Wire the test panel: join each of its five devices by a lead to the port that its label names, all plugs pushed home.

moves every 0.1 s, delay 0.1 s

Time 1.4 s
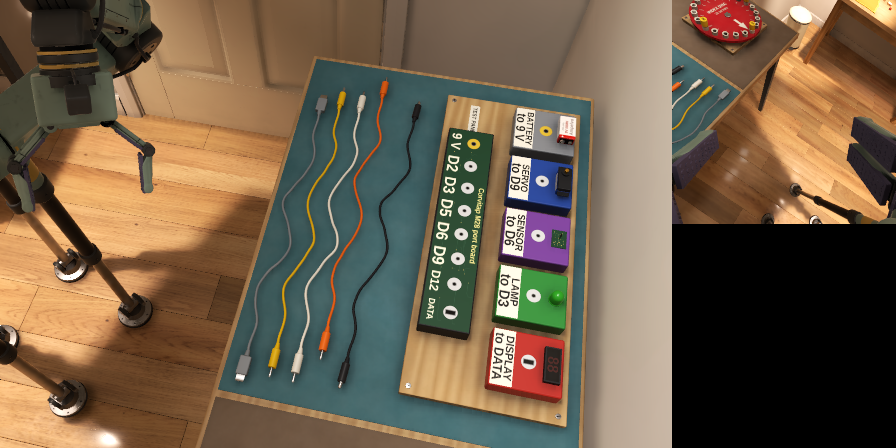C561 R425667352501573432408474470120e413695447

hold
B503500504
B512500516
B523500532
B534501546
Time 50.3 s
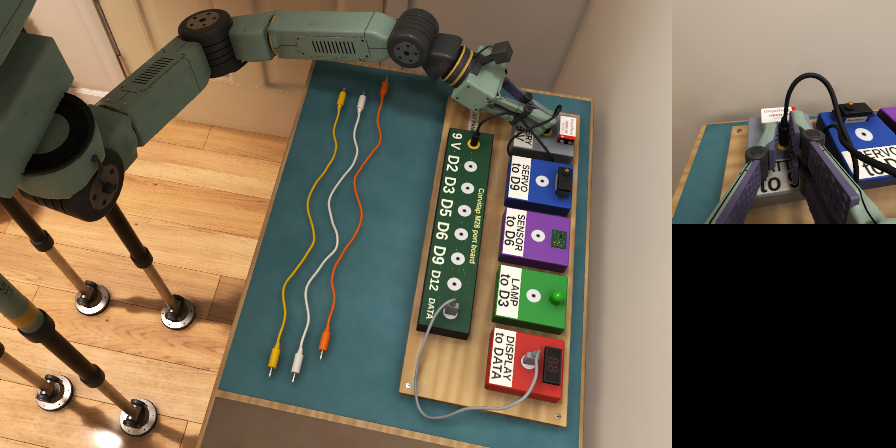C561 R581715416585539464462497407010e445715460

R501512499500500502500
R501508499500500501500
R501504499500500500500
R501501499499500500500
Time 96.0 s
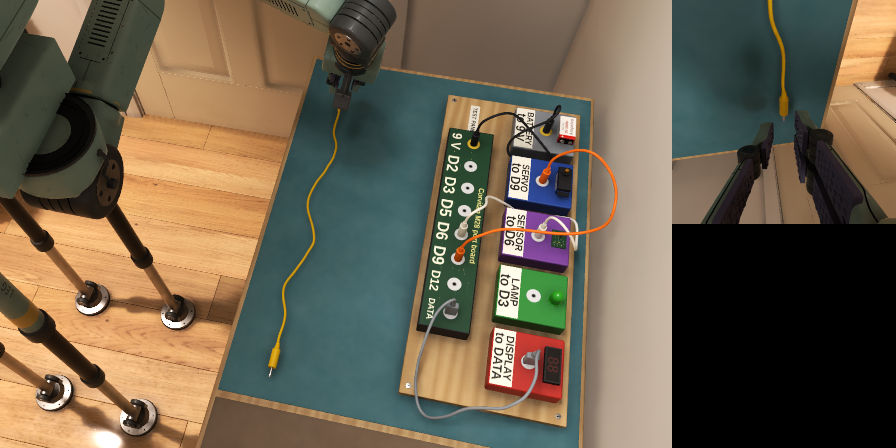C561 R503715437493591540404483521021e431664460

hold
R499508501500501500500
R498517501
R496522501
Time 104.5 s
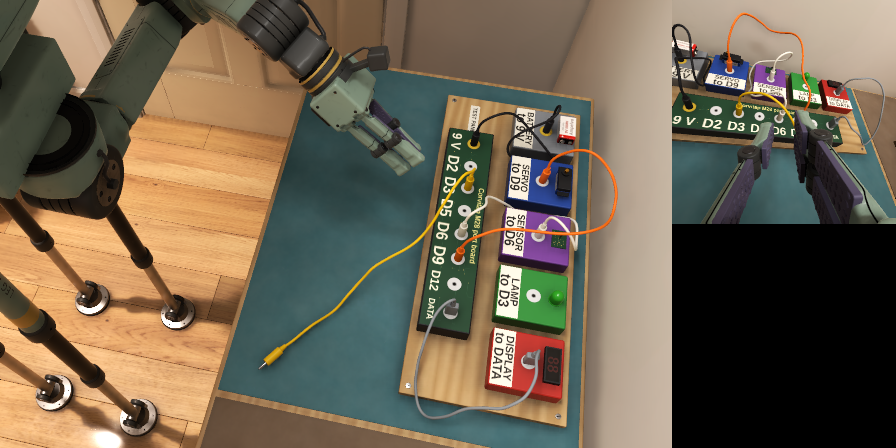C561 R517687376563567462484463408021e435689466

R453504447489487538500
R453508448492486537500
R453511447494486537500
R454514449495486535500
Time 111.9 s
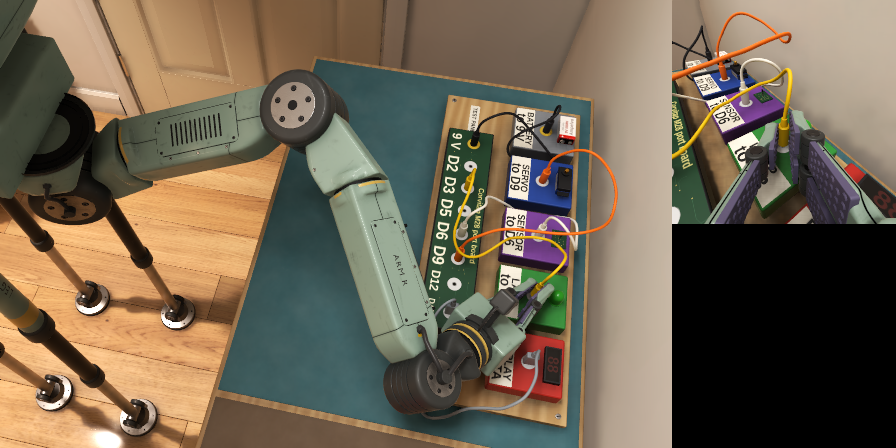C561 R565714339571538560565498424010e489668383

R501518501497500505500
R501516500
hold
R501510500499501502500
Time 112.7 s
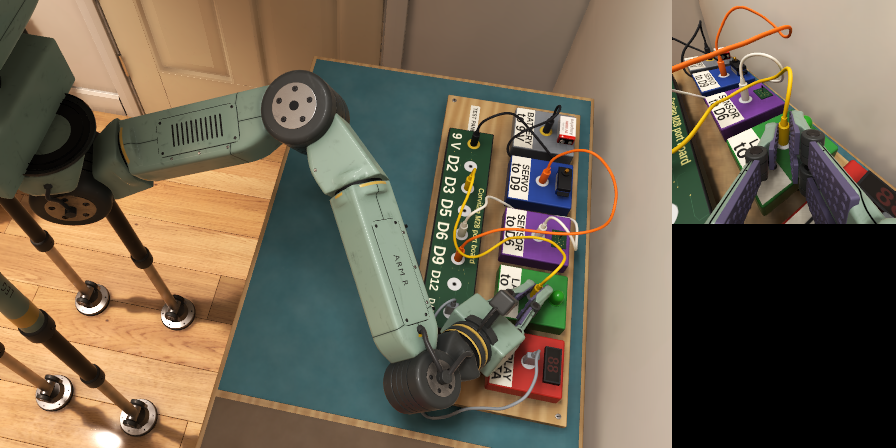C561 R565715339571538559565498424010e489669383

hold
R500499500501500499500
hold
R500499500501500499516
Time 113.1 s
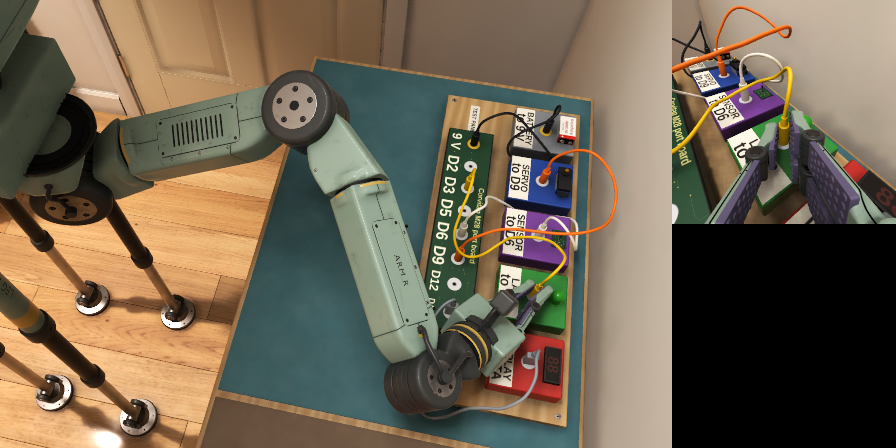C561 R565715339571538559565498424010e489669383

hold
hold
hold
hold
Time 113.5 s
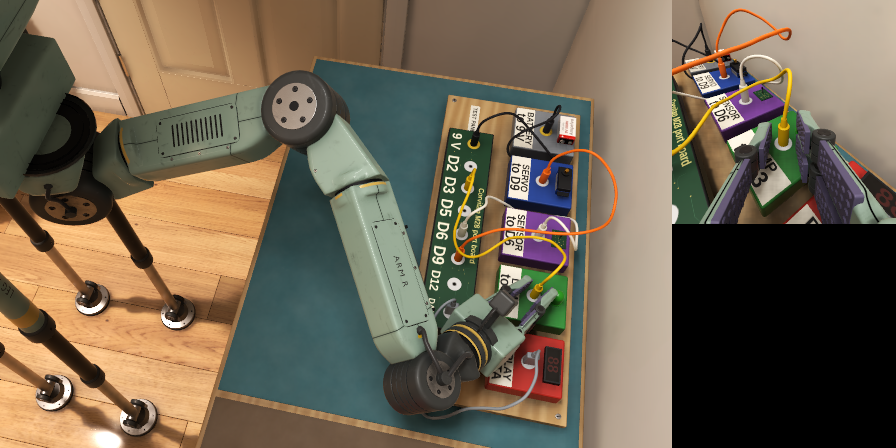C561 R565715339571537560565498424026e489668383

hold
R499500499
R492495493
R484488487
R478479483500501502500
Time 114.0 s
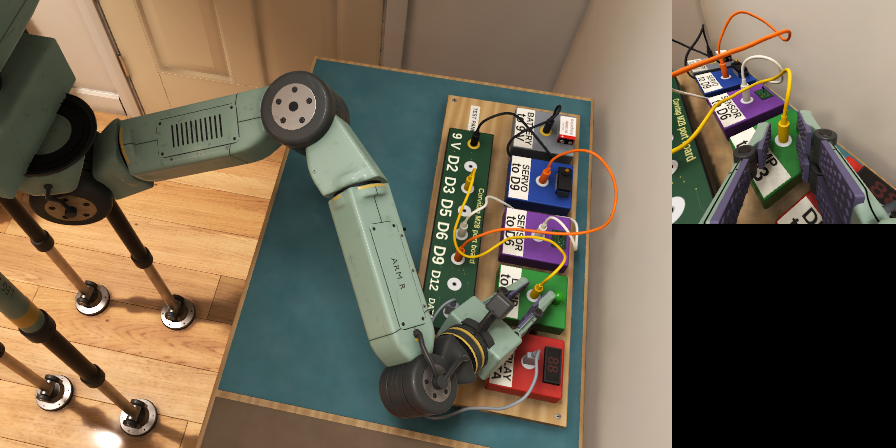C561 R562713336571537560565498424026e488667382

R476472483500503504500
R480462491499505506500
R484454502498508509500
R480455512497512512500e483475539
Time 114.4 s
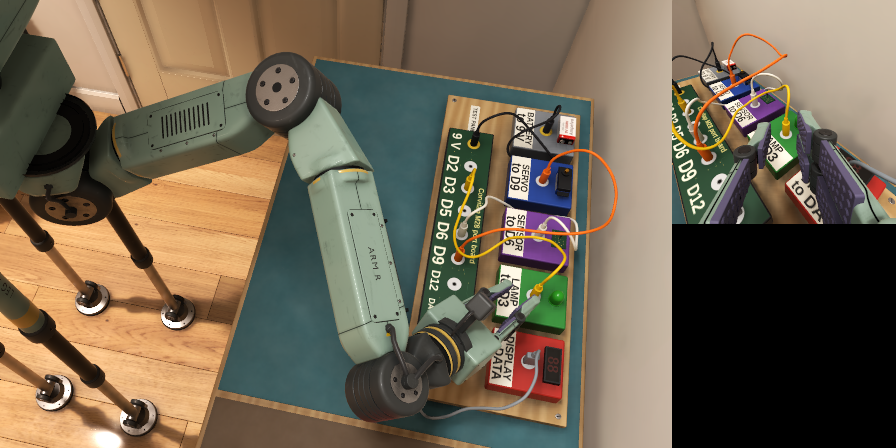C561 R553697332572545553558502419026e483657386

R472460519497516514500e485487553
R463471527497520516500e486504567
R455483533496523517500e481513574
R451492537495524517500e474518575
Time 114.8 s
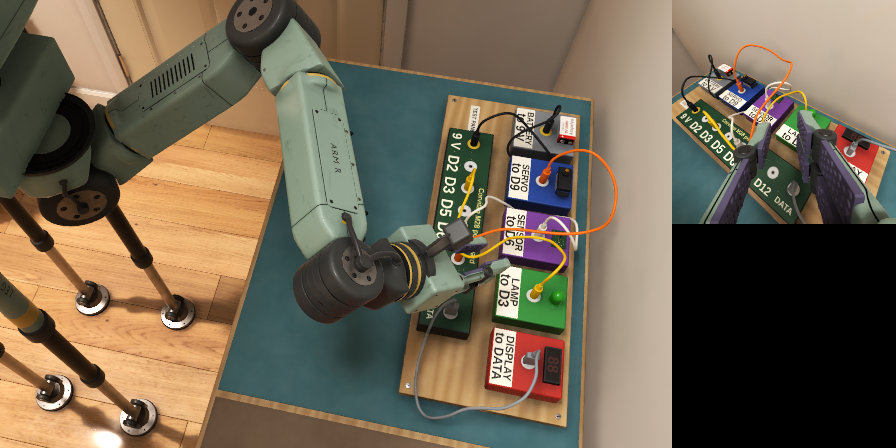C561 R537684343572563529531509405026e477656413

R449496538495524517500e466517571
R448498537496524517500e464522565
R449499535496524517500e466529555
R456499531496521515500e465523545
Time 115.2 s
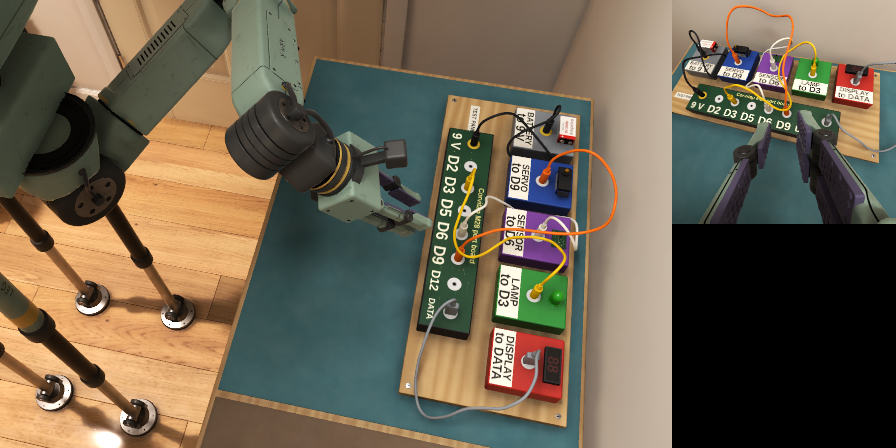C561 R515682359560580500493505400026e462666442

R467499524497516512500e470513531
R480500513498509508500
hold
hold
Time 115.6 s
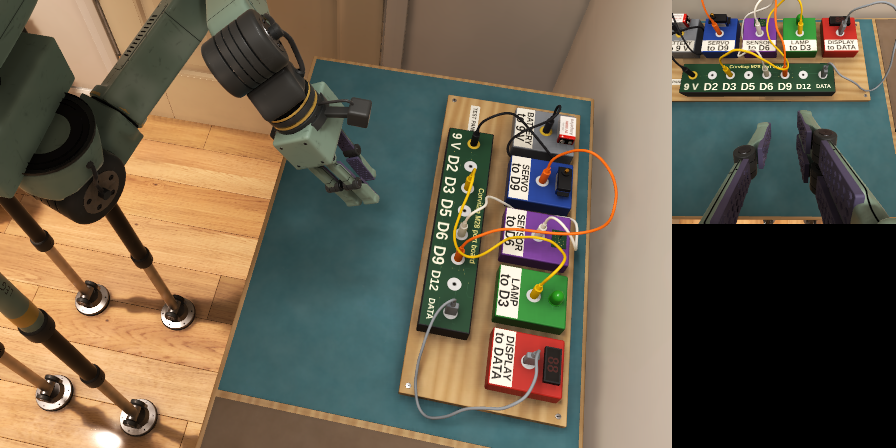C561 R505682366550586489477501403026e454670450

R501501500
hold
hold
hold
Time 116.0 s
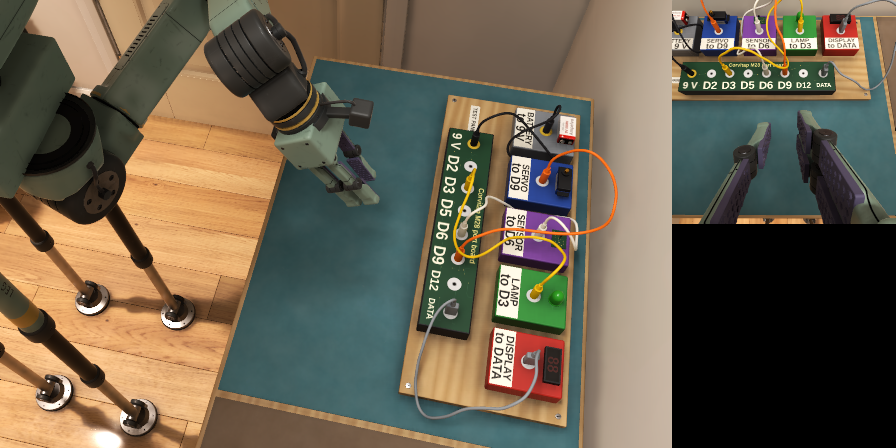C561 R506682366549586489477501403026e454670450

hold
hold
hold
hold
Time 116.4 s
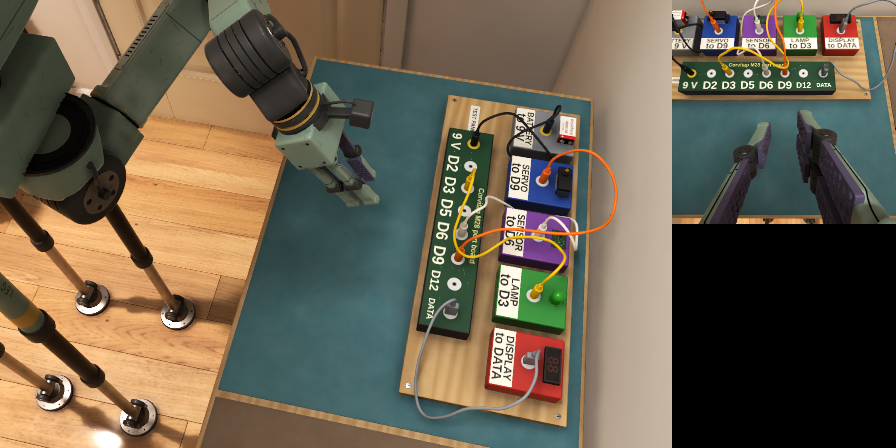C561 R506682366549586489477501403026e455670450

done
